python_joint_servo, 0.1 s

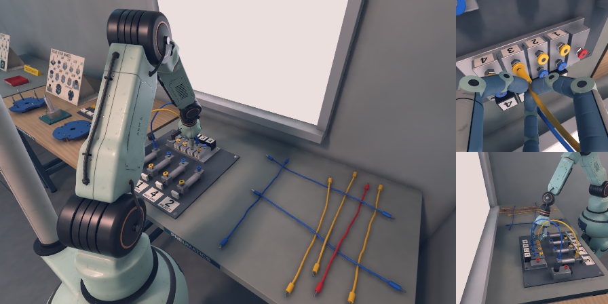R joints -23 31 109 -130 -14 106, 507 274 99, 32 36 -88, 57 67 48, 7, tips 0 -14 132, 8 3 133, -11 4 134. Torso joints 303. Base. Camera -120 -369 693, 65 46 -60, 57 -82 -1
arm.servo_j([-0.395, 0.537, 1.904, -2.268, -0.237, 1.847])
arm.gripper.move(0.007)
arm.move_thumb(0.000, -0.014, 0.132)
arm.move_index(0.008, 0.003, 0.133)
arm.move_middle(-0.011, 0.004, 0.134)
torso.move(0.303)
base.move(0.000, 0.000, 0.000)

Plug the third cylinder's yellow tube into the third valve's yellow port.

arm.servo_j([-0.391, 0.550, 1.901, -2.237, -0.233, 1.811])
arm.gripper.move(0.001)
arm.move_thumb(0.000, -0.010, 0.133)
arm.move_index(0.006, 0.003, 0.133)
arm.move_middle(-0.008, 0.004, 0.133)
